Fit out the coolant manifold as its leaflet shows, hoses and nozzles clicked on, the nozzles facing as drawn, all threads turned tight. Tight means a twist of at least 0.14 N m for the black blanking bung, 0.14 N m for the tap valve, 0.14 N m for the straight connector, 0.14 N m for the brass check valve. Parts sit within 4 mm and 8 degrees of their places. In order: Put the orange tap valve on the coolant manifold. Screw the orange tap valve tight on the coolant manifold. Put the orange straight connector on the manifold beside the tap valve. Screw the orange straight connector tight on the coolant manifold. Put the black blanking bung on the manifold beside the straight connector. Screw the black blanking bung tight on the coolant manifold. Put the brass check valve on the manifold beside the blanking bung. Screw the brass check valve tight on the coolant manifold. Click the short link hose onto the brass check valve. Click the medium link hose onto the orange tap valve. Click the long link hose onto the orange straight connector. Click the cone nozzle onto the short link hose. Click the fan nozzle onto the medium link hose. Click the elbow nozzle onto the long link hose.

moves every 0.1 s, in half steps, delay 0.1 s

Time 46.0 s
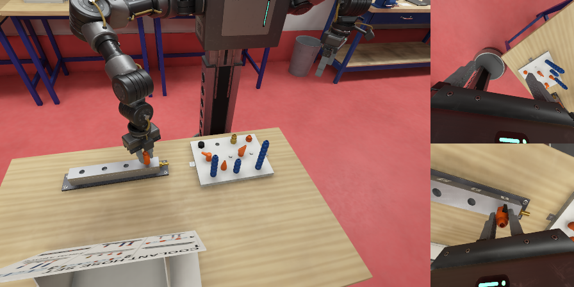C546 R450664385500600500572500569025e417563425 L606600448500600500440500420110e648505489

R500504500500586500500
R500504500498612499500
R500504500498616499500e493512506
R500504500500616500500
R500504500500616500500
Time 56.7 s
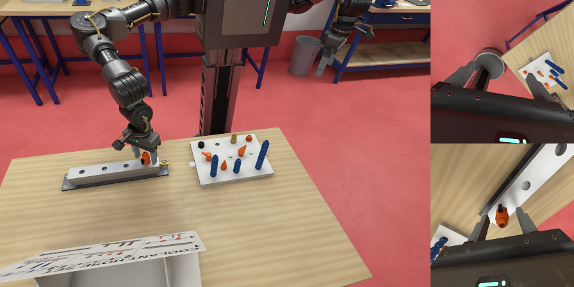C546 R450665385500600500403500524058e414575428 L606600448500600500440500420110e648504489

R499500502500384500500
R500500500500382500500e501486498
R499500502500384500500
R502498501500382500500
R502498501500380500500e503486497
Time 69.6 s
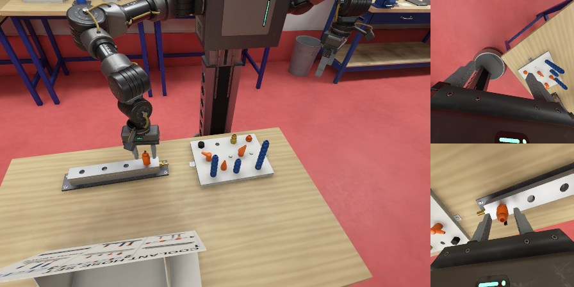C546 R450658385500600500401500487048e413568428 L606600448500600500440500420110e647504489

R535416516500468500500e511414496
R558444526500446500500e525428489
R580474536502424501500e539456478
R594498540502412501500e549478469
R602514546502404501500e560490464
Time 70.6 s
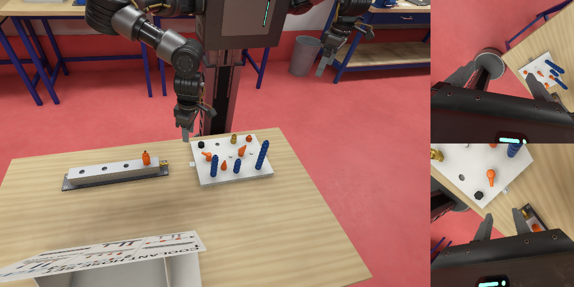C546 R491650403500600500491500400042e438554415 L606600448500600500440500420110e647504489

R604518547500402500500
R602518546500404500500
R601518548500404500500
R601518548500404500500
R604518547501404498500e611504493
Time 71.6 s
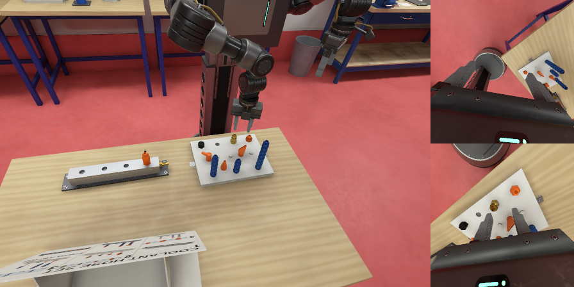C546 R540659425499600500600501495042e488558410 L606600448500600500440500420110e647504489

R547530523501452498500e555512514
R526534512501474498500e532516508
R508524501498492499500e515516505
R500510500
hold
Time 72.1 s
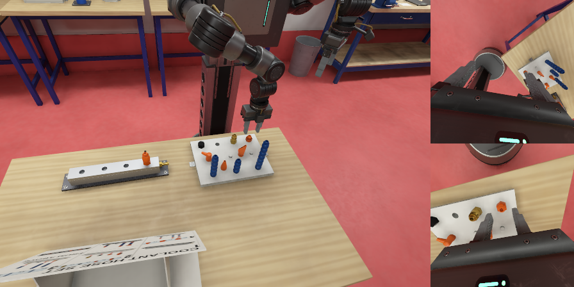C546 R549665429500600500597500525042e501562413 L606600448500600500440500420110e647504489

hold
hold
R499516502
R499534502500498500500
R497548501
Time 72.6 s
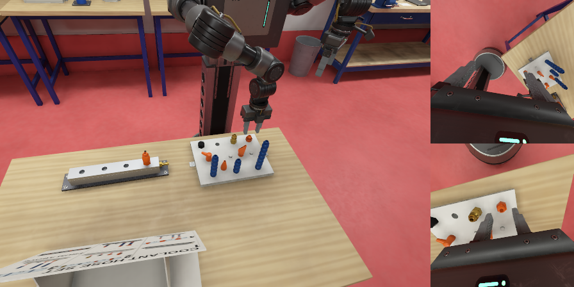C546 R549668429500600500597500525042e501565413 L606600448500600500440500420110e647505490

R498548499
R500540500
R499528502
R500514500
hold
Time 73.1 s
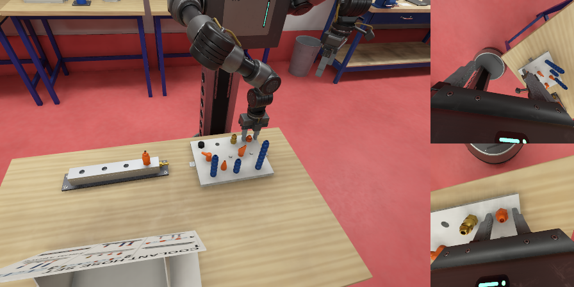C546 R549677429500600500597500526042e502571413 L606600448500600500440500420110e647505490

hold
R500500500500500500460
R500500500500500500460
R500500500500500500460
hold
R499498502500500500472
hold
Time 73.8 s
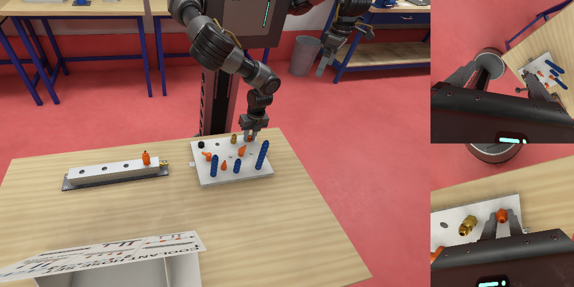C546 R549677429500600500597500526023e502572413 L606600448500600500440500420110e647505490

hold
R500500500
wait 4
R500476500
R498450499
R487424494500498500500
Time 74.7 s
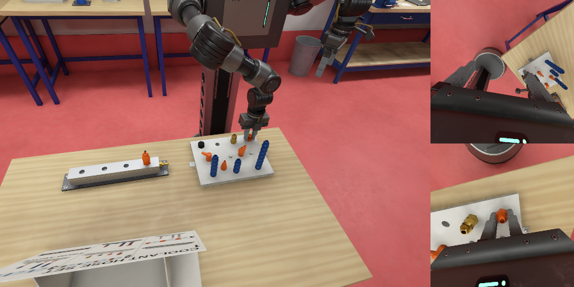C546 R549672429500600500597500525023e501568413 L606600448500600500440500420110e647505490

R470420489502492501500e463428490
R443434476502486501500e439434485
R417458465500478500500e415452484
R396478458500474500500e399470485
R393482454500474500500
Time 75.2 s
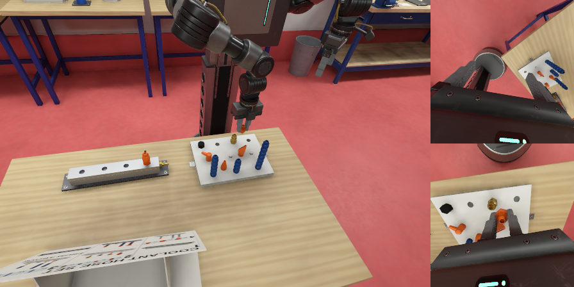C546 R534659423500600500592500539023e485555410 L606600448500600500440500420110e648504489

R390484452502474501500
R391486455500472500500
R393488456500472500500
R393488454499472502500e384498513
R393488454501472503500e388502520
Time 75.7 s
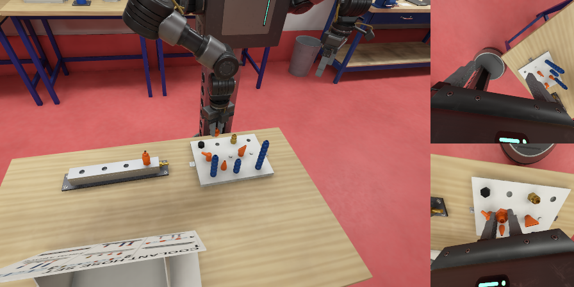C546 R506655411500600500580500560023e455551411 L606600448500600500440500420110e648504489

R393486454500472500500e389508527
R392484453500472500500e389508533
R391486455500474500500
R392486453499472502500
R393486454499472502500
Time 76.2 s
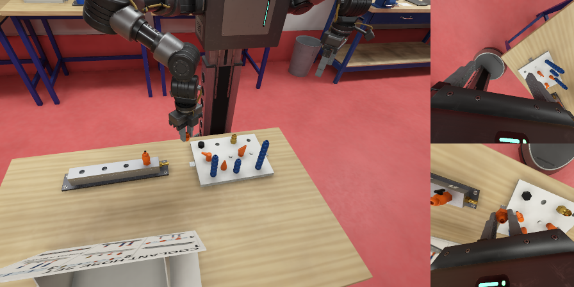C546 R479652400500600500564499577023e429552419 L606600448500600500440500420110e648504489

R392486453499472502500e425508541
R392486453500472500500
R393488456500472500500
R391488455499472502500
R393490456499472502500
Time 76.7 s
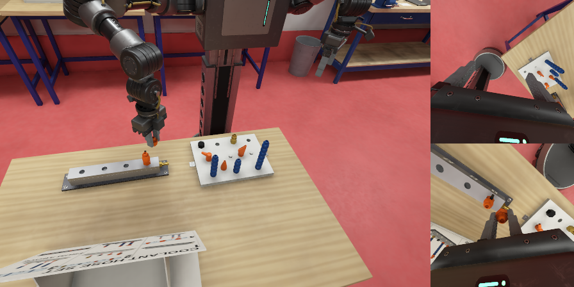C546 R452648389500600501544499590023e414553429 L606600448500600500440500420110e648504489

R398496454499474502500
R414520461500478500500
R438544472498484499500e493534501
R465556486497490501500
R485550495
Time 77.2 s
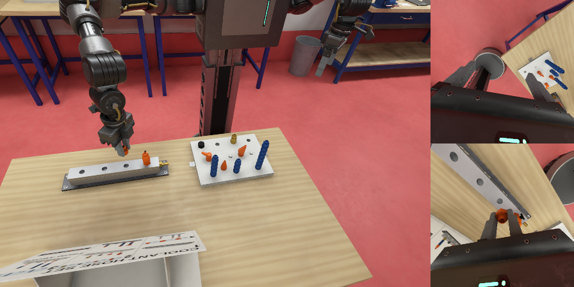C546 R433655381500600500528500596023e410559431 L606600448500600500440500420110e648504489

R498528499
R502510501500500500500
hold
hold
hold
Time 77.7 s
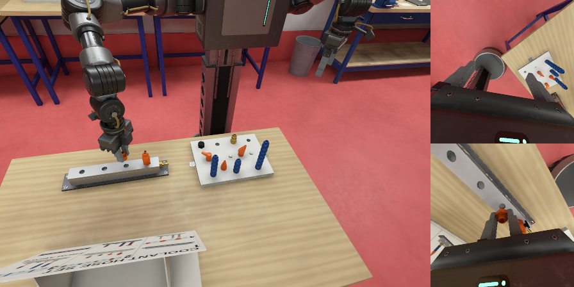C546 R432658381500600500528500596023e410560430 L606600448500600500440500420110e647504489

R500516500
R502532501
R502540501
R501536498
R500528500
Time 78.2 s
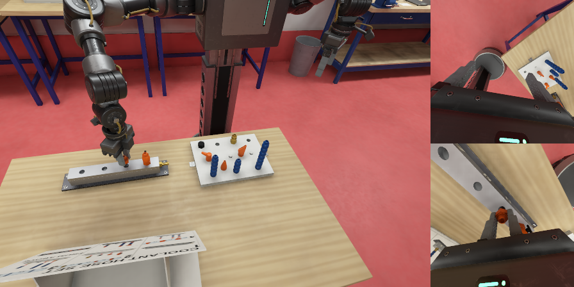C546 R433665381500600500528500596023e412564429 L606600448500600500440500420110e647504489

R500520500
R500510500
hold
hold
hold
R500502500500542500500
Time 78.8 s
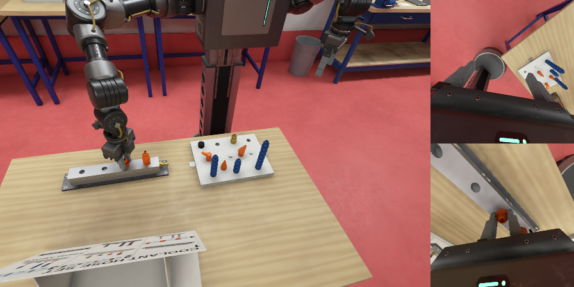C546 R433668381500600500528500596023e412565429 L606600448500600500440500420110e648504489

R500502500500586500500
R500502500500610500500
R500502500500610500500
R500502500500612500500
R500502500500612500500
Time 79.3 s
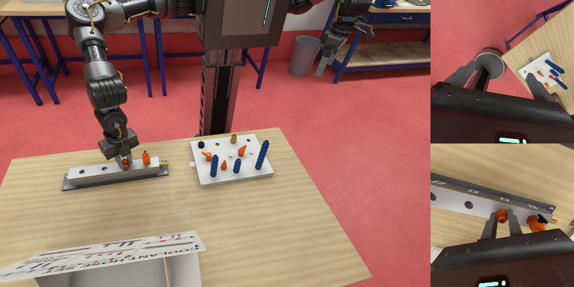C546 R433668380500600500585500552023e411569430 L606600448500600500440500420110e647504489

R500502500500612500500
R500502500500612500500
R500502500500614500500
R500502500500614500500
R502502501500612500500e498506504
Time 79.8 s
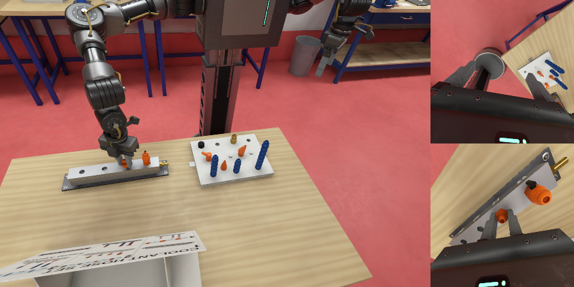C546 R432668380500600500591500459023e410573431 L606600448500600500440500420110e647504489

R502502501500614500500
R502502501500610500500
R502502501500610500500
R502502501500610500500
R502502501500612500500
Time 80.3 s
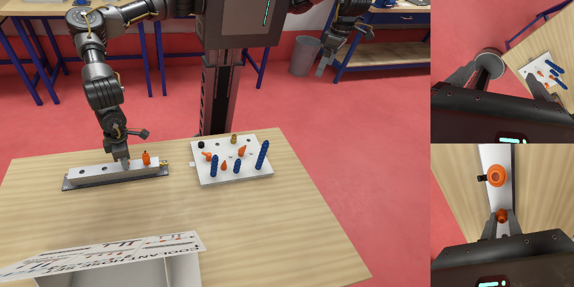C546 R432668381500600500518500402023e410576431 L606600448500600500440500420110e648504489

R502502501500612500500
R502502501500614500500e499508502
R500502500500612500500
R500502500500610500500
R500502500500612500500
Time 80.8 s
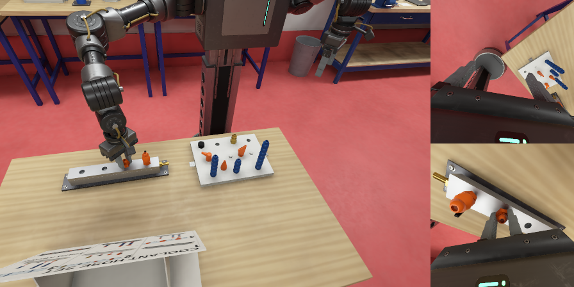C546 R432668381500600500430500429023e409578432 L606600448500600500440500420110e647504489

R500502500500612500500e499506502
R500502500500612500500e500496500
R500502500500612500500
R500502500500614500500
R500502500500604500500
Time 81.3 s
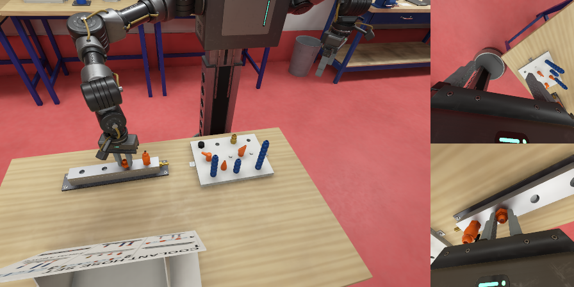C546 R432668381500600500402500518023e409579432 L606600448500600500440500420110e648504489

R500502500500566500500
R500502500500528500500
hold
hold
R500502500500500500513
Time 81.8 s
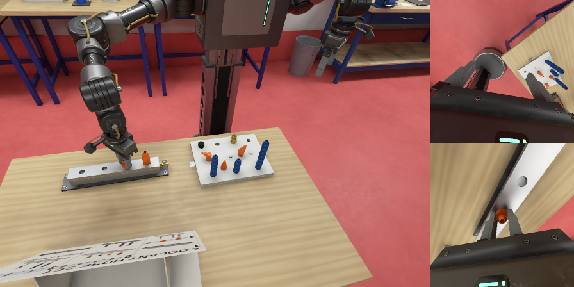C546 R433668381500600500416500555023e409580432 L606600448500600500440500420110e647504489

hold
hold
hold
R500498500500492500500
R500498500500454500500
R500498500500412500500e501486498
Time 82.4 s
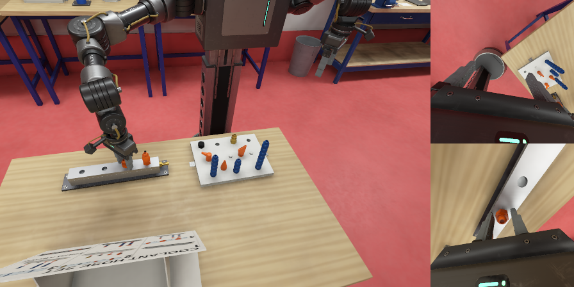C546 R432668381500600500416500554036e409581432 L606600448500600500440500420110e647504489

R500498500500388500500
R500498500500384500500
R502500501500384500500
R502498501500384500500
R500498500500384500500e502482496
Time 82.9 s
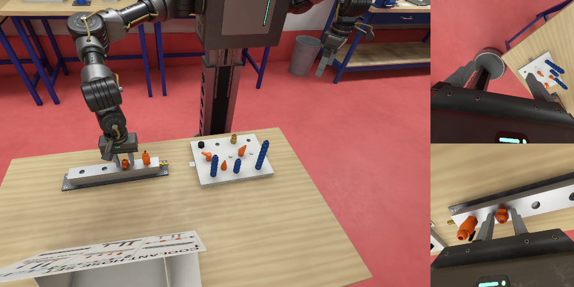C546 R433668381500600500408500460036e410578432 L606600448500600500440500420110e648504489

R500500500500384500500
R500500500500384500500
R502500501500384500500
R500500500500382500500
R500498500500384500500
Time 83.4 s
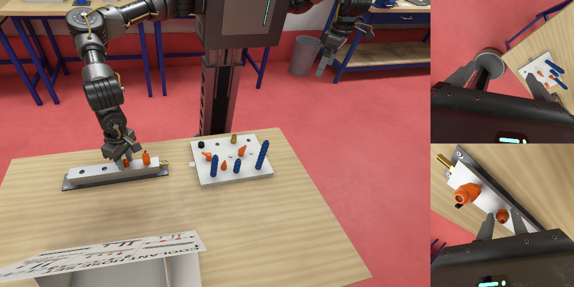C546 R433668381500600500485500401036e410574431 L606600448500600500440500420110e648504489

R500500500500384500500e503482497
R500500500500384500500
R500500500500386500500
R500500500500384500500
R499498502500384500500
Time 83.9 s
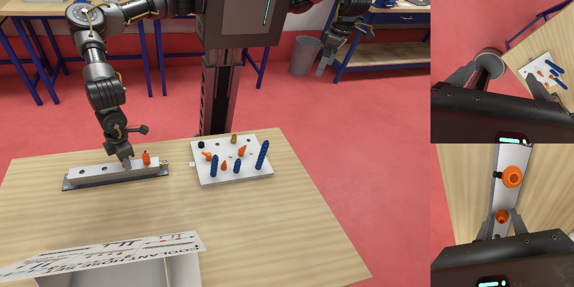C546 R433668380500600500569500427036e411571430 L606600448500600500440500420110e648504489

R500498500500384500500
R500500500500384500500e505480498
R500500500500386500500
R500498500501384498500
R500498500501384498500
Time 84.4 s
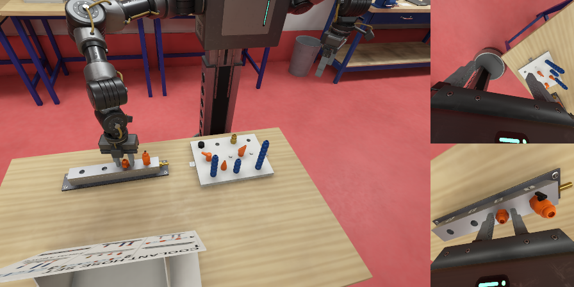C546 R433668380500600500596500529036e412567429 L606600448500600500440500420110e647504489

R500500500500384500500
R500500500498384499500e497498501
R500500500500384500500
R499500502500394500464e497504501
R500500500500428500500
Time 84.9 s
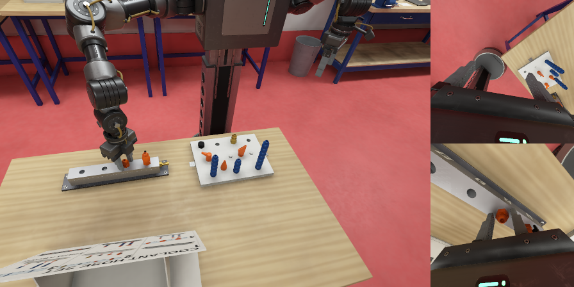C546 R432668381500600500527500596036e412566429 L606600448500600500440500420110e648504489

R499500502500470500500
hold
hold
hold
R502498501500508500500
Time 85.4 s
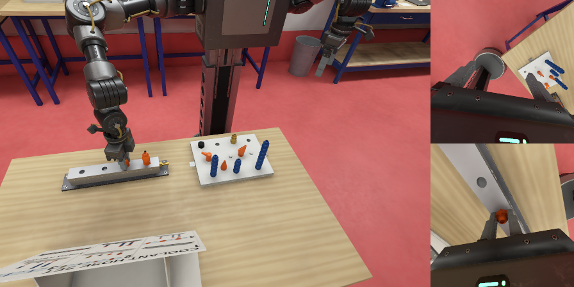C546 R432668381500600500506500600023e412566429 L606600448500600500440500420110e648504489

R502498501500544500500
R502500501500586500500
R502500501500610500500
R500500500500616500500
R500500500500616500500
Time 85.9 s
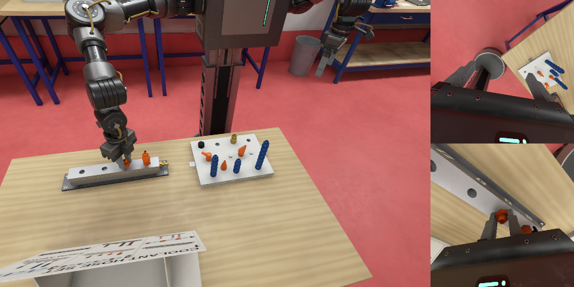C546 R432668381500600500560500580023e411569430 L606600448500600500440500420110e648504489

R500500500500616500500
R500500500500616500500
R500500500500616500500
R500500500500616500500e498504504
R500500500500616500500
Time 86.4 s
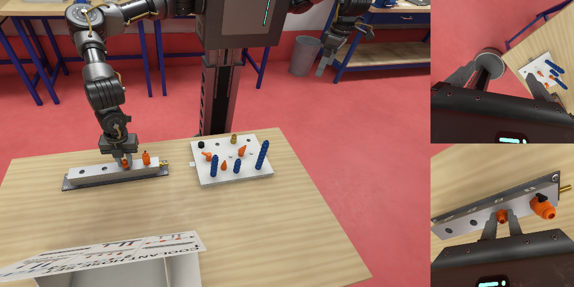C546 R432668381500600500600500492023e410573431 L606600448500600500440500420110e648504489

R500500500500616500500
R500500500500618500500
R500500500500616500500
R500500500500616500500
R500500500500616500500
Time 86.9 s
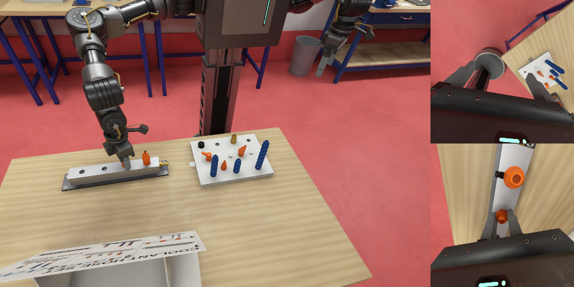C546 R433668381500600500547500412023e410576431 L606600448500600500440500420110e648504489

R500500500500616500500
R500500500500616500500e501506498
R500500500500616500500
R500500500500616500500
R500500500500616500500
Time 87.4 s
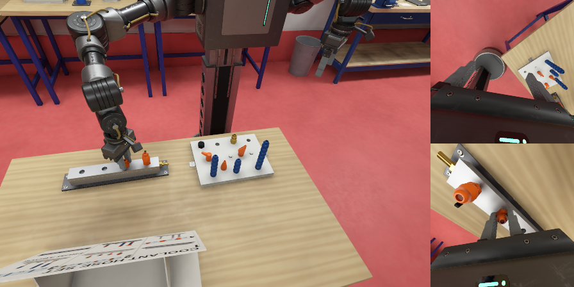C546 R433668381500600500450500413023e409578432 L606600448500600500440500420110e648504489

R500500500500616500500e500502500
R500500500500618500500
R500500500500616500500
R500500500500616500500e500498500
R499500502500614500500
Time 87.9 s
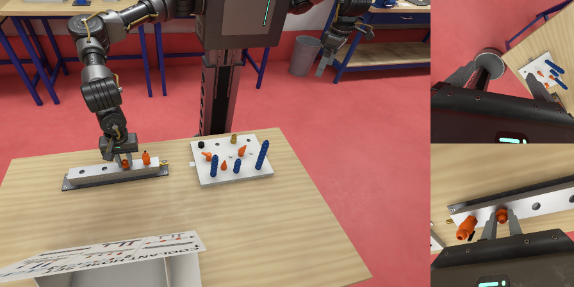C546 R432668380500600500401500486023e409580432 L606600448500600500440500420110e648504489

R499500502500610500500e498494499
R500498500500574500500
hold
hold
hold
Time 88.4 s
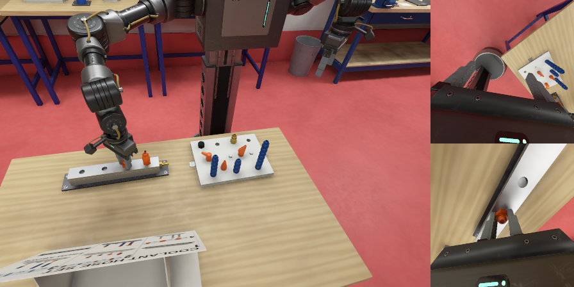C546 R432668380500600500416500555023e409579432 L606600448500600500440500420110e647504490

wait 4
R502496501
hold
hold
hold
R502496501500500500513
hold
hold
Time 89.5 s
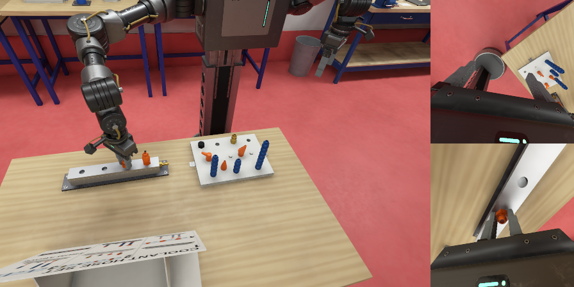C546 R432668380500600500416500554023e409579432 L606600448500600500440500420110e647504490

hold
R499500502500494500500
R497502501500456500500
R498502499500414500500
R500500500500390500500
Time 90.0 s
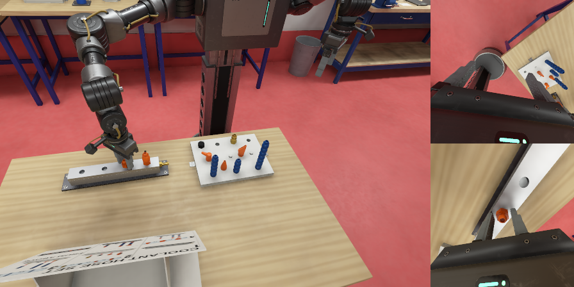C546 R432668381500600500407500538036e409578432 L606600448500600500440500420110e647504490

R502498501500384500500
R502498501500384500500
R500500500500384500500e503484497
R500500500500384500500
R500500500500384500500
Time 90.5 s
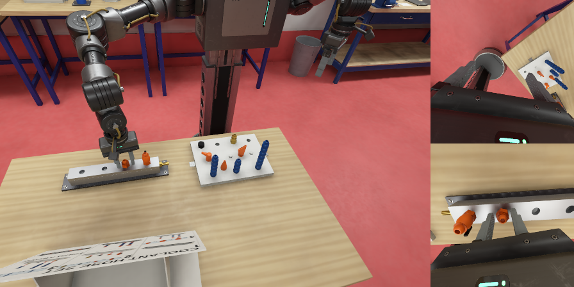C546 R433668381500600500418500442036e410575431 L606600448500600500440500420110e648504489

R500500500500384500500
R500498500500384500500
R500498500500382500500
R500500500500384500500e503482497
R500500500500384500500
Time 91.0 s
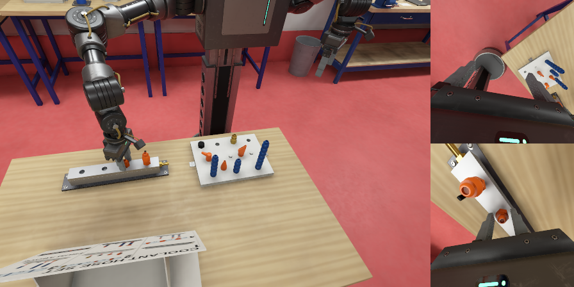C546 R433668380500600500505500400036e411573430 L606600448500600500440500420110e648504489

R499498502500384500500
R501498503500384500500
R500500500498384499500
R500500500498386499500
R500500500500386500500e505484494
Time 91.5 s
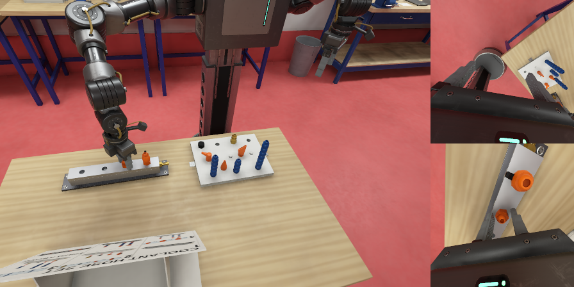C546 R433668381500600500587500451036e411570430 L606600448500600500440500420110e648504489

R500498500500384500500
R500500500500382500500
R500500500500384500500
R500500500500384500500
R500500500500386500500
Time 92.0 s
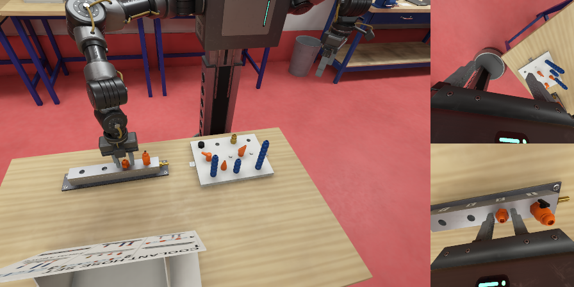C546 R433668381500600500588500548036e412566429 L606600448500600500440500420110e647504489

R500498500500384500500e497502501 Le500498500
R500500500500382500500
R499500502500392500464
R500500500500428500500
hold
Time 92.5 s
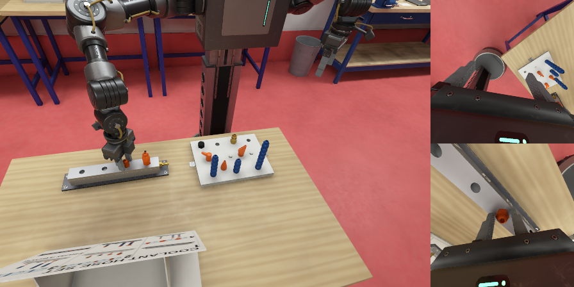C546 R433668381500600500519500598034e412566429 L606600448500600500440500420110e647504489

R500500500
R500500500500508500500
R500500500500546500500
R500500500500586500500
R500500500500610500500
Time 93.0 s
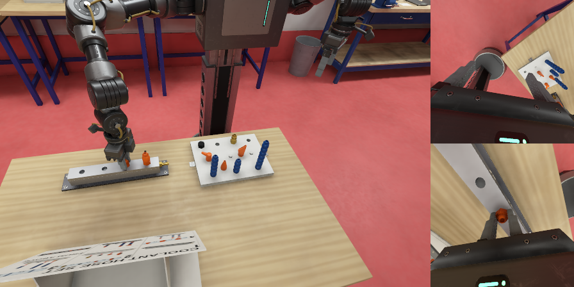C546 R433668381500600500525500597023e412567429 L606600448500600500440500420110e647504489

R500500500500614500500
R500500500500618500500
R500500500500618500500
R500500500500616500500e497510501
R500500500500616500500
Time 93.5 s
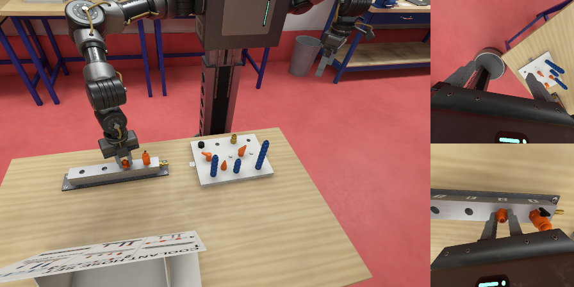C546 R433668380500600500595500532023e411571430 L606600448500600500440500420110e647504489

R502500501500616500500
R502500501500616500500
R502500501500616500500
R502500501500618500500e499508502
R502500501500616500500
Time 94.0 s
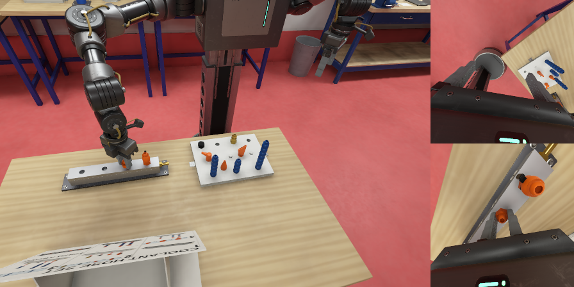C546 R432668380500600500583500445023e410574431 L606600448500600500440500420110e647504490

R502500501500616500500
R502500501500616500500
R502500501500616500500
R502500501500616500500
R502500501500616500500
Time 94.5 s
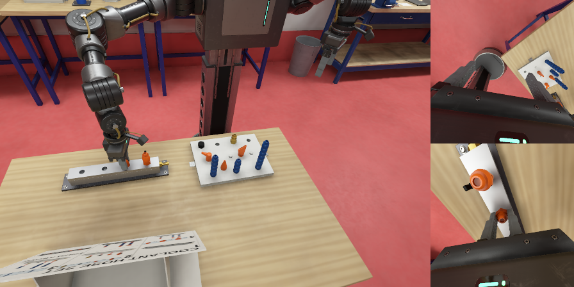C546 R432668381500600500488500401023e409577432 L606600448500600500440500420110e647504489

R502500501500616500500e500506500
R502500501500614500500
R502500501500616500500
R503500499500616500500
R501500498500616500500e503500499
